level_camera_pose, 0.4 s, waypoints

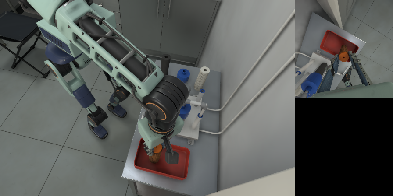R 42 568 183, 0 100 0, -87 0 -50, 37. Base. Camera 709, 2 84 54, 100 -2 0
R511642296500600500413500450037 B500500500

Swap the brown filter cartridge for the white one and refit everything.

R511642296500600500413500450058
